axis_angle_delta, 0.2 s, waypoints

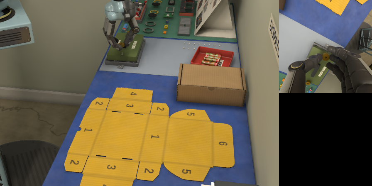R 506 -90 932, 0 -1 -100, -99 15 -1, 21, tips 0 -22 175, 30 14 177, 0 22 179, -30 14 176. Base. Camera 18 -1348 1610, 34 75 -57, 91 -41 0

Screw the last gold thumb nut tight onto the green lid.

position: 0.6 1.2 0.0; rotation: 0.00 0.00 1.00 25.5; gripper: 0.6; thumb: 0.0 0.5 -0.1; index: 0.0 0.0 0.1; middle: 0.0 -1.0 -0.3; ring: 0.0 0.0 0.1
base: 0.0 0.0 0.0
